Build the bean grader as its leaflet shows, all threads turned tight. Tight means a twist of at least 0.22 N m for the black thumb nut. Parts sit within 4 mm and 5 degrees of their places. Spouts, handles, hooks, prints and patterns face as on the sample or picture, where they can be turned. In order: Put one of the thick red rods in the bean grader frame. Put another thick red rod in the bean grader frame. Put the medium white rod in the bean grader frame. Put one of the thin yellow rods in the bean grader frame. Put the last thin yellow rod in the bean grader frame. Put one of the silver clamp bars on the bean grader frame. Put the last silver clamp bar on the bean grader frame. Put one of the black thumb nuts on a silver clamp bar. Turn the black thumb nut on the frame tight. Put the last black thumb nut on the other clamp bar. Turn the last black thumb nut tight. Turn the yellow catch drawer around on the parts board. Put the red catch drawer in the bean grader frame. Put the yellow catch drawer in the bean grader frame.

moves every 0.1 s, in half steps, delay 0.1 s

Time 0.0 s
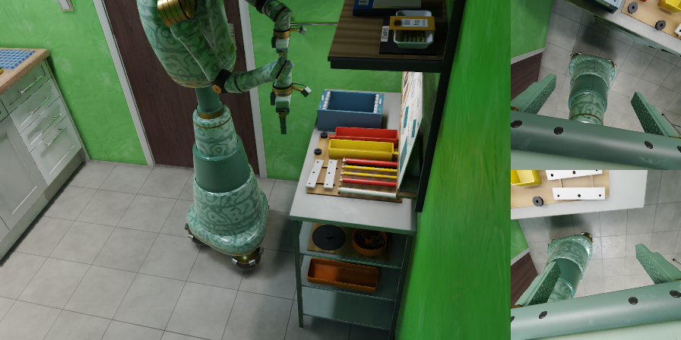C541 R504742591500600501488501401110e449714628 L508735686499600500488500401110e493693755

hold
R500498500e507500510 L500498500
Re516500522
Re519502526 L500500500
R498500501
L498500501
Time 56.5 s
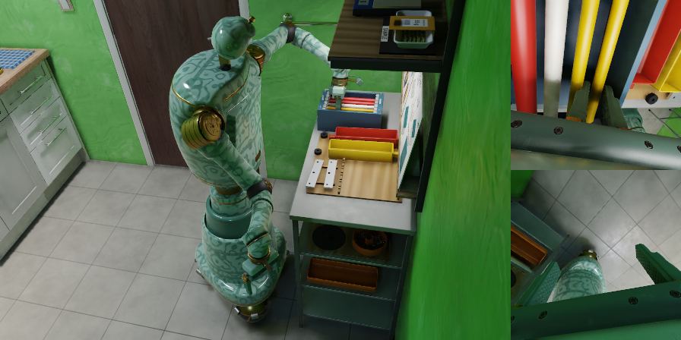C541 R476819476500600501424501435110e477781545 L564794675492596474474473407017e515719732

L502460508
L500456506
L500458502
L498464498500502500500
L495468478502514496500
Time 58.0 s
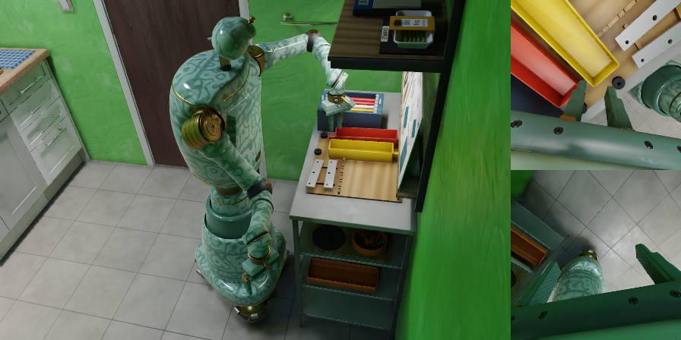C541 R476819476500600501424500435110e477781545 L553788624498600494402496482028e546722698

L477536395510562494500
L480528411508552494511
L485520435506540496500
L492512464502524498500
L497504486
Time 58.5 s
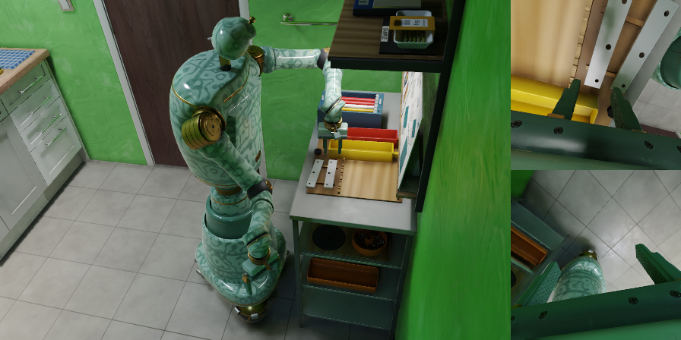C541 R476819475500600501424501435110e477781545 L549794604500600501403500523045e552727674

hold
hold
L498510494
L495524486
L493544480500500502500
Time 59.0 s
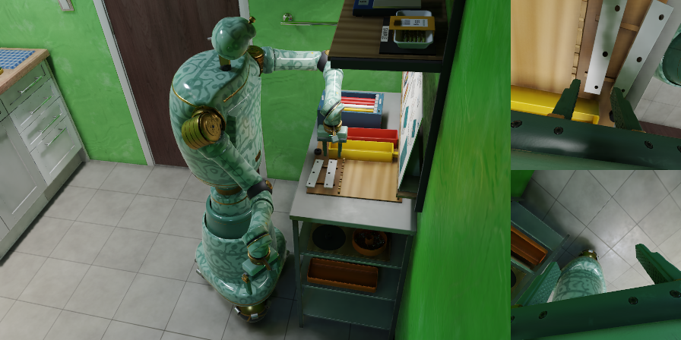C541 R476819476500600501424501435110e477781545 L548797602500600501403500525045e552729673

L493554476
L495554484
L496546492498500500500
L498538498
L498528500
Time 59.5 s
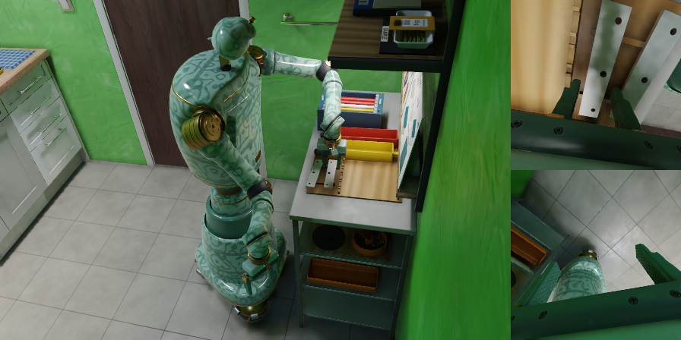C541 R476819476500600501424501435110e477781545 L547809598499600500403499525045e550738668

L498516500
hold
hold
L500498500500500500484
hold
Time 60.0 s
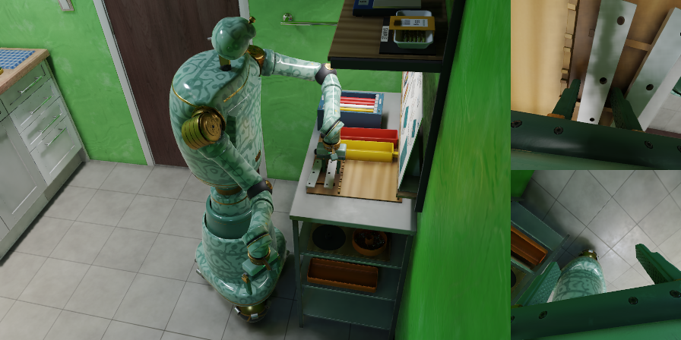C541 R476819476500600501424501435110e477781545 L547812598499600500403499525045e550739668

hold
L500500500500500500492
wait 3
L500480502
L500456502
L500424508
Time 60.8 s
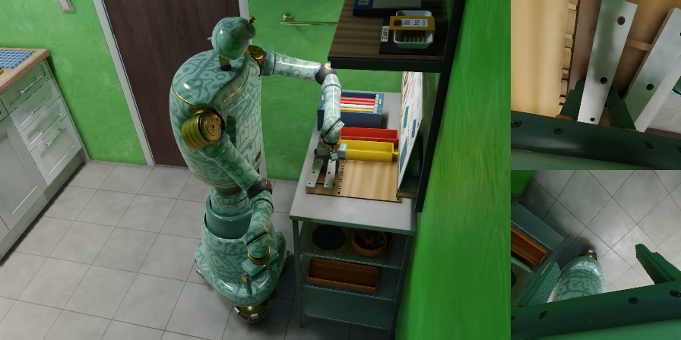C541 R476819476500600501424501435110e477781545 L547808598499600500403499525033e551736669

L497406520
L499410560502500504500
L500430598502500506500
L500444624502500508500
L500452630504502508500
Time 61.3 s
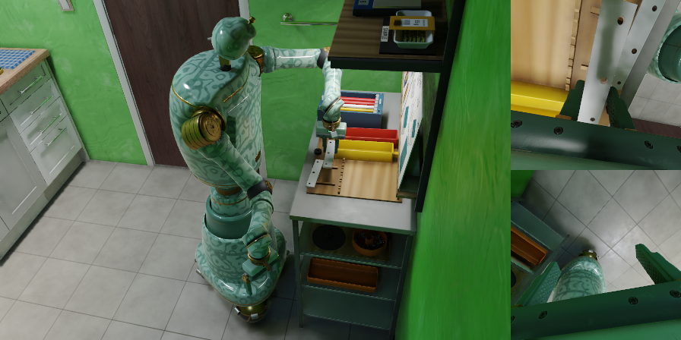C541 R476819476500600501424501435110e477781545 L547789613497600500403497525033e550723687

L500456632504502510500
L502460630504502510500
L504464626504500508500
L505468618504500508500
L504476594504500506500
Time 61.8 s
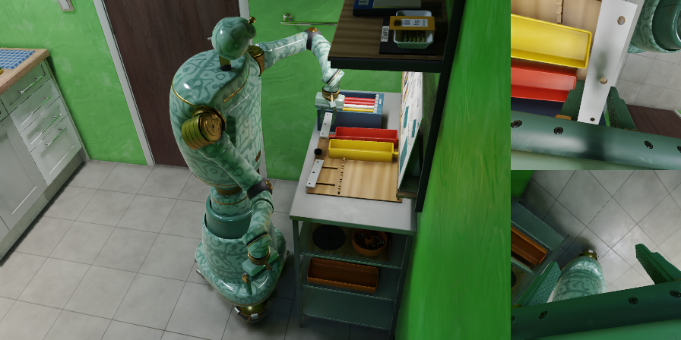C541 R476819476500600501424501435110e477781545 L548779645490599502404489526033e535717716

L503482572504502504500
L504488546
L502490536502500504500
L504490550
L505490576502500504500
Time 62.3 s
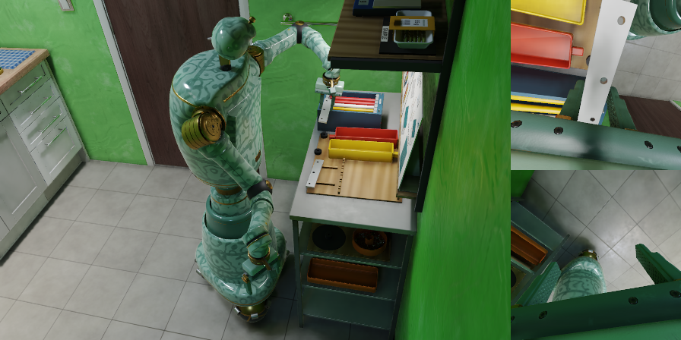C541 R476819476500600501424501435110e477781545 L549775661486599504405485526033e525716725

L501492606502500506500
L498498624502502508500
L496508624504502508500
L495516614504502508500
L494516586
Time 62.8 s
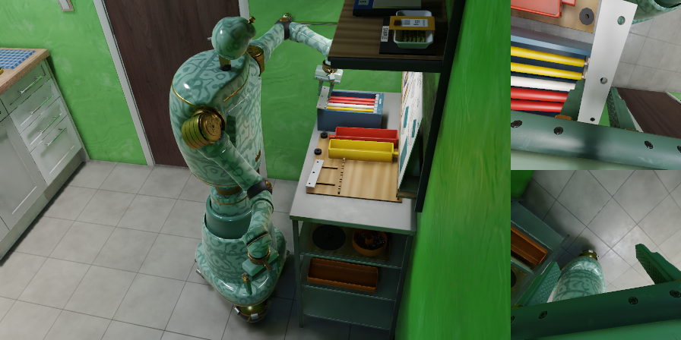C541 R476819476500600501424501435110e477781545 L549775689480598505406479527033e507715736

L493510558502500502500
L497504530
hold
hold
hold
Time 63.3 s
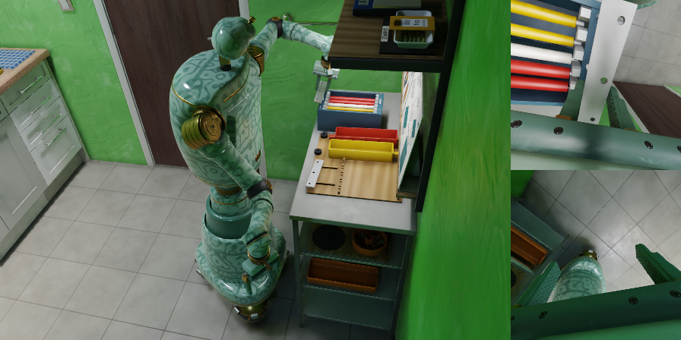C541 R476819476500600501424501435110e477781545 L548777699479597506406478527033e502715738

hold
L500500500
L504502498496500492500
L510504496495500484500
L512504495493500478500
L512504495493500478500
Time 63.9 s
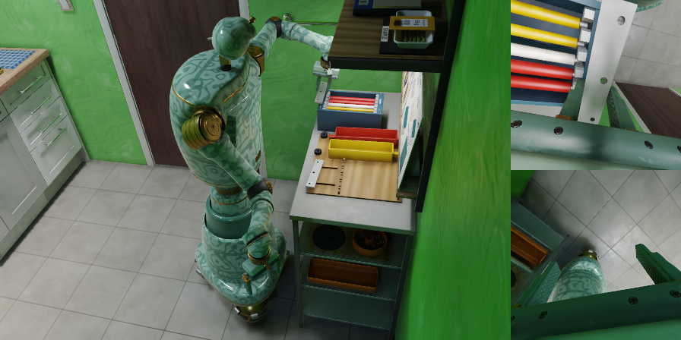C541 R476819476500600501424501435110e477781545 L550778699486599504405485527033e499715739

L512504497493500482500
L510506496495500486500
L504508498496500492500
L500508500
L498508500
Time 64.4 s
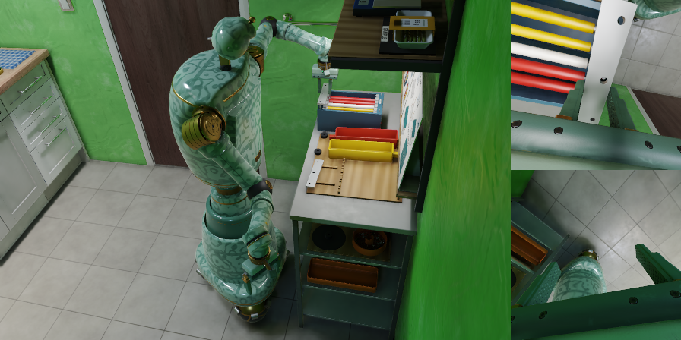C541 R476819476500600501424501435110e477781545 L552780698498600500404499528033e495715740

L500510500
L500510500
L500510500
L498510500
L498510500
